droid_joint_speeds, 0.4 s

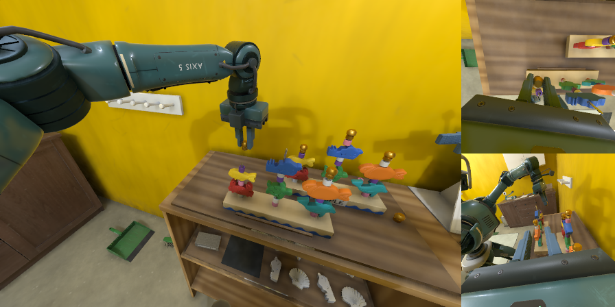R joints 132 97 -112 79 -16 96 -73, 358 -448 275, 25 96 -15, 97 -25 1, 27. L joints 120 1 -101 66 -65 82 29, 510 -67 207, 18 -12 -98, -57 -83 0, 20. Torso joints 279. Base. Camera 119 -5 410, 86 -4 -52, -5 -100 0

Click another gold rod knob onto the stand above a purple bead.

[0.00, 0.00, 0.00, 0.00, 0.00, 0.00, 0.00, 0.75, 0.07, 0.29, 0.09, 0.65, -0.01, -0.10, 0.07, 1.00, 0.000, 0.000, 0.000, 0.000]
